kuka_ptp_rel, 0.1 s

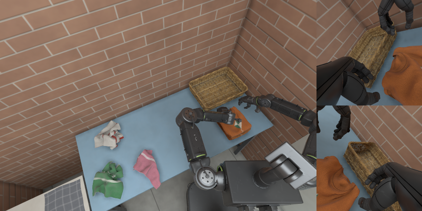R joints 88 45 -107 85 97 -31 -10, 611 -168 166, 5 6 -100, 71 70 8, 28, tips 13 19 104, 18 59 105, 3 60 105, -10 60 102, -23 62 92. L joints 94 17 -114 102 44 -66 99, 538 -14 166, 7 -1 -100, -99 9 -7, 28, tips 13 -19 104, 17 -60 105, 3 -60 105, -10 -60 102, -23 -62 92. Torso joints 777. Base. Camera -76 357 1328, 52 6 -85, 0 -100 -7

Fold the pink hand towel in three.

R: PTP_REL {A1 0.17, A2 0.01, A3 -0.14, A4 0.27, A5 -0.32, A6 0.04, A7 0.44}
R: GRIP(28.5)
L: PTP_REL {A1 0.04, A2 0.13, A3 -0.04, A4 0.21, A5 0.04, A6 -0.07, A7 -0.02}
SET_base({forward -5.7, left 8.1, turn_left 0.05})
